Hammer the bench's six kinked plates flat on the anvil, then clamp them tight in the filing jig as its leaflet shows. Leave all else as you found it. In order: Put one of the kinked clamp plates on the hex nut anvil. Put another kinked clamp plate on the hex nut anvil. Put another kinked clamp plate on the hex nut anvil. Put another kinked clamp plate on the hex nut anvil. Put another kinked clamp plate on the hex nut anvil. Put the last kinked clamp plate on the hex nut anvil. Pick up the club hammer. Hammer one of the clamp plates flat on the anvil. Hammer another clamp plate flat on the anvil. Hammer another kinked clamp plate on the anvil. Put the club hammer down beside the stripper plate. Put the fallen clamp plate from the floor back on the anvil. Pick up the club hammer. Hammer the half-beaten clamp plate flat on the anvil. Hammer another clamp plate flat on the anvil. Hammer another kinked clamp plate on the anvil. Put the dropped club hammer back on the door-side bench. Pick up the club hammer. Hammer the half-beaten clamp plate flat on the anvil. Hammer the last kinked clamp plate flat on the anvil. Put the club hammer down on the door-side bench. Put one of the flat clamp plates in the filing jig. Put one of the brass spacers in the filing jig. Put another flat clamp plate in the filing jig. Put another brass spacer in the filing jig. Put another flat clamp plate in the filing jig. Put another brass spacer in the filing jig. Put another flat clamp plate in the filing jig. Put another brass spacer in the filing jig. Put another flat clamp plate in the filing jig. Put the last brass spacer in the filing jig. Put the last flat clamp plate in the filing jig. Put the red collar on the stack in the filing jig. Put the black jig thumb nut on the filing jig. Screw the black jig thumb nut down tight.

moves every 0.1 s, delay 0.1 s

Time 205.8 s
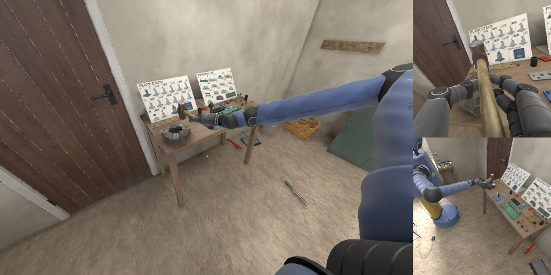C538 R484617424431539561572532562009t500486673i515523678m485511676e643535355 E486538

R479397516513500513500e506483493
R482417510511500510500e504489495
R501511492501499500500e502511500
R520595482491500491500e501528505
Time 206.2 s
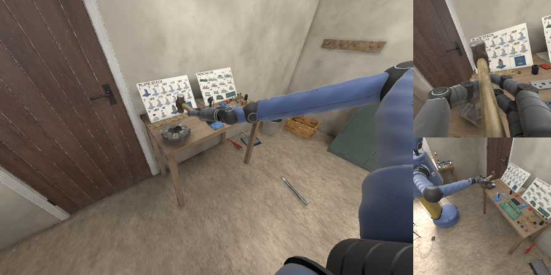C538 R479593428428526564569533565008t500486673i515524678m485510676e643530353 E486538

R517577486e501525504
R492461506506500506500e503501497
R478397516513500512500e504483494
R482418509511500510500e502488496
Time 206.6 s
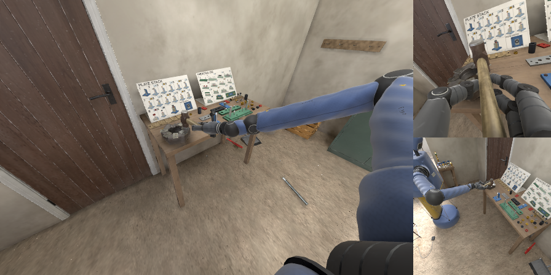C538 R481604427429531563570533563007t500488673i515525679m485508675e642530352 E486538

R494474499t500517492m500489495e505504498
Ri500473490m500493497e505510499
R500492501e504508499
Re504507499
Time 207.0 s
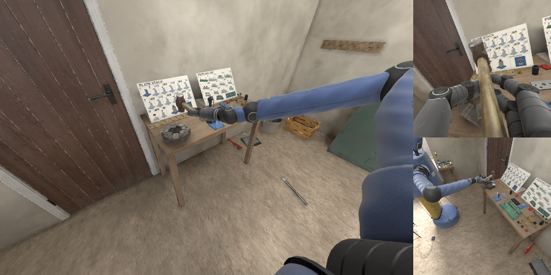C538 R479593429428526564569533565005t500488673i515526679m485505674e643529352 E486538

Re502508500
Re503510500
Re503510500
R497497497502500506500e503513501
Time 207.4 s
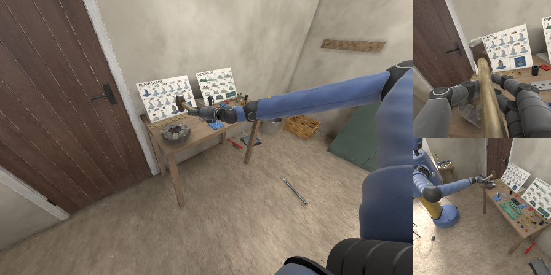C538 R479592429428526564569533565005t500488673i515526679m485505675e643529352 E486538

R494499494500501510500e502519503
R500536486495502506500
R516599476489501495500
R516579482
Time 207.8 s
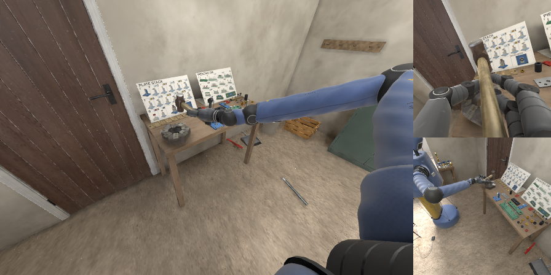C538 R479602425428528563569541560005t500488673i515526679m485505675e643537355 E486538

R494466505506500507500e503495498
R479401517513500513500i500473490m500491495e500475498
R482420511511500510500e501485498
R502513492501500499500
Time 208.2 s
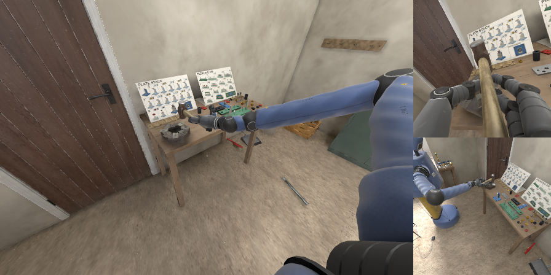C538 R477594427426522564566542562004t500490673i515527679m485506675e642532354 E486538

R522599480491500490500
R518579485
R493462506507500507500
R477399517513500513500e497473499
